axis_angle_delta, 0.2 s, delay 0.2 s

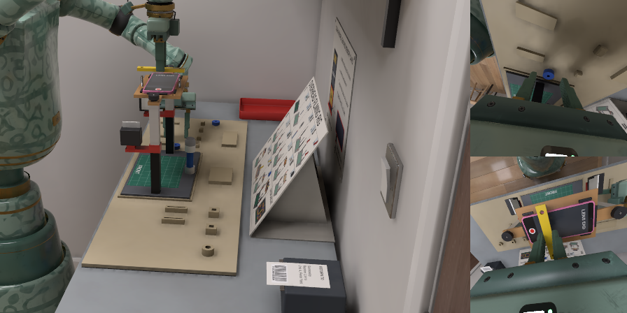R 421 -6 315, 1 -1 -100, 0 100 -1, 15. L 432 210 52, 4 -41 -91, 100 9 0, 47. Base. Camera 656 -1549 741, -3 92 -39, 100 5 4

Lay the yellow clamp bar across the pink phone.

right position: 0.0 0.4 -0.5; rotation: 0.84 0.20 -0.50 0.5; gripper: 0.0
left position: 0.0 0.0 0.0
base: 0.0 0.0 0.0
